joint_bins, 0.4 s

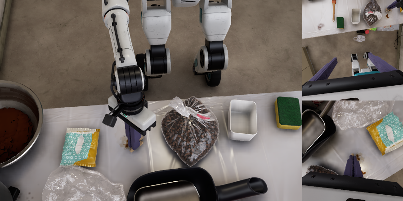R joints 71 9 -40 25 39 -80 54, 692 -258 18, 18 -1 -98, -72 -68 -13, 3. L joints 135 31 -101 94 -50 100 -117, 392 127 370, 0 0 -100, 0 -100 0, 128. Torso joints 305. Camera 1117 -248 958, -51 5 -86, 8 100 0

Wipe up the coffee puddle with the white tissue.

126 133 130 132 130 118 126 11 128 128 128 128 128 128 128 255 128
